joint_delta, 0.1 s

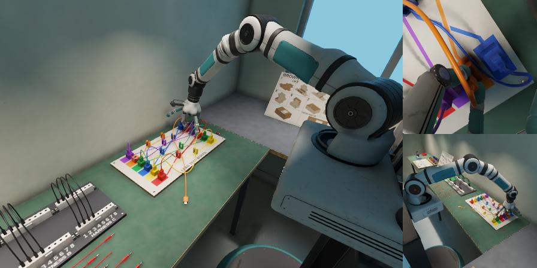R joints 26 68 65 12 43 63, 696 -265 808, 14 9 -99, -12 -99 -11, 78, tips 0 -12 148, 112 -36 129, 68 93 131, 3 13 143, -96 -31 141. Torso joints 735. Base. Camera 162 532 1367, 41 -74 -54, -85 -52 7

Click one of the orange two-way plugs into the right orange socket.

R500502499500500500509t500490499i499501501m501502498r496506500l500500500 B500500500
